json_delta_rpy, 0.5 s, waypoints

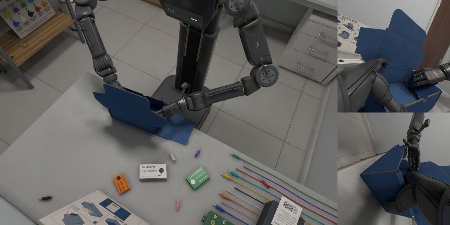R 543 -88 837, 53 10 -84, -9 99 6, 37, tips 13 18 105, 17 72 106, 3 63 106, -11 61 102, -23 63 92. L 491 70 881, 13 -91 -39, -97 -5 -22, 81, tips 13 31 89, 18 -110 90, 4 -111 91, -11 -111 88, -26 -107 67. Base. Camera 921 375 1740, -44 -23 -86, -51 86 3

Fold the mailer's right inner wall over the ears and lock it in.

{"right": {"position": {"x": 5.9, "y": -9.6, "z": -8.3}, "rotation": {"roll": -1.9, "pitch": -2.4, "yaw": 1.0}, "grip": 0.31, "thumb": {"thumb_x": 0.6, "thumb_y": 6.1, "thumb_z": -1.6}, "index": {"index_x": 0.0, "index_y": -13.1, "index_z": -0.6}, "middle": {"middle_x": 0.0, "middle_y": -1.4, "middle_z": -1.2}, "ring": {"ring_x": 0.0, "ring_y": -3.3, "ring_z": 0.0}, "little": {"little_x": -0.1, "little_y": -2.5, "little_z": 0.1}}, "left": {"position": {"x": -1.0, "y": -5.2, "z": -7.5}, "rotation": {"roll": -1.3, "pitch": 0.6, "yaw": -0.2}, "thumb": {"thumb_x": -22.9, "thumb_y": -5.9, "thumb_z": -0.3}, "index": {"index_x": -0.1, "index_y": 0.0, "index_z": 0.1}, "middle": {"middle_x": 0.1, "middle_y": 0.2, "middle_z": 0.1}, "ring": {"ring_x": -0.1, "ring_y": -0.2, "ring_z": -0.1}, "little": {"little_x": -12.8, "little_y": 3.1, "little_z": 1.2}}, "base": {"forward": 0.1, "left": 0.0, "turn_left": 0.0}}
